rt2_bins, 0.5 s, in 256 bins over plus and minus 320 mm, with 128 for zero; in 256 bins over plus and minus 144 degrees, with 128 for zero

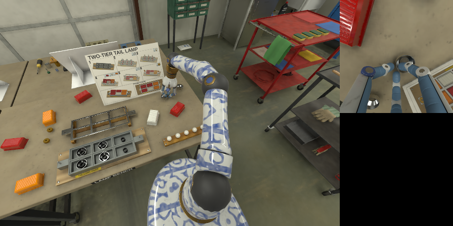R 665 -31 871, -1 14 -99, 81 58 7, 13, tips 0 -14 146, 12 7 147, -13 7 146. Base. Camera 12 131 1547, 59 -16 -79, -26 -97 0

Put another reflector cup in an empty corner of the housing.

0 128 128 128 128 128 128 255 128 128 128 127 128 128 130 127 128 128 128 128
